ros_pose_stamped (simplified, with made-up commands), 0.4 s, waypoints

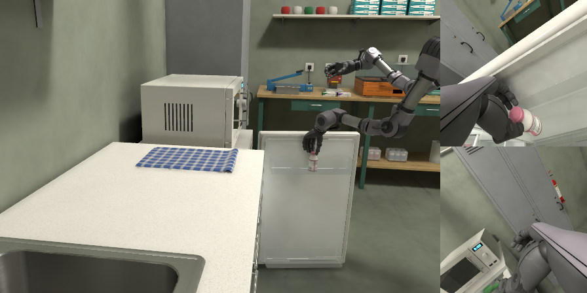R 674 77 1163, -16 93 -34, 99 17 0, 64, tips 15 7 124, 24 86 126, 5 86 125, -14 86 122, -36 87 109. L 568 286 761, 0 0 -100, -95 30 0, 34, tips 14 -24 124, 23 -73 126, 5 -74 126, -12 -66 122, -32 -67 110. Base. Camera -765 1773 1333, 80 -53 -28, -55 -83 2
right_pose: {position: {x: 0.6736, y: 0.0772, z: 1.1633}, orientation: {x: -0.529, y: -0.626, z: -0.370, w: 0.438}}
right_gripper: {position: 0.0635}
right_thumb: {thumb_x: 0.0149, thumb_y: 0.0074, thumb_z: 0.1242}
right_index: {index_x: 0.0240, index_y: 0.0858, index_z: 0.1256}
right_middle: {middle_x: 0.0050, middle_y: 0.0860, middle_z: 0.1252}
right_ring: {ring_x: -0.0143, ring_y: 0.0859, ring_z: 0.1216}
right_little: {little_x: -0.0364, little_y: 0.0867, little_z: 0.1094}
left_pose: {position: {x: 0.5677, y: 0.2863, z: 0.7614}, orientation: {x: 0.590, y: -0.807, z: 0.001, w: 0.001}}
left_gripper: {position: 0.0339}
left_thumb: {thumb_x: 0.0144, thumb_y: -0.0241, thumb_z: 0.1240}
left_index: {index_x: 0.0228, index_y: -0.0725, index_z: 0.1256}
left_middle: {middle_x: 0.0050, middle_y: -0.0735, middle_z: 0.1258}
left_ring: {ring_x: -0.0124, ring_y: -0.0659, ring_z: 0.1220}
left_little: {little_x: -0.0322, little_y: -0.0667, little_z: 0.1095}
base: {forward: 0.0000, left: 0.0000, turn_left: 0.000}

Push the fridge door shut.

right_pose: {position: {x: 0.6736, y: 0.0770, z: 1.1634}, orientation: {x: -0.529, y: -0.626, z: -0.370, w: 0.438}}
right_gripper: {position: 0.0636}
right_thumb: {thumb_x: 0.0151, thumb_y: 0.0076, thumb_z: 0.1242}
right_index: {index_x: 0.0244, index_y: 0.0859, index_z: 0.1256}
right_middle: {middle_x: 0.0050, middle_y: 0.0862, middle_z: 0.1252}
right_ring: {ring_x: -0.0147, ring_y: 0.0861, ring_z: 0.1217}
right_little: {little_x: -0.0359, little_y: 0.0868, little_z: 0.1094}
left_pose: {position: {x: 0.5676, y: 0.2861, z: 0.7780}, orientation: {x: 0.590, y: -0.807, z: 0.001, w: 0.001}}
left_gripper: {position: 0.0390}
left_thumb: {thumb_x: 0.0143, thumb_y: -0.0198, thumb_z: 0.1240}
left_index: {index_x: 0.0229, index_y: -0.0738, index_z: 0.1246}
left_middle: {middle_x: 0.0050, middle_y: -0.0735, middle_z: 0.1256}
left_ring: {ring_x: -0.0135, ring_y: -0.0738, ring_z: 0.1220}
left_little: {little_x: -0.0334, little_y: -0.0746, little_z: 0.1095}
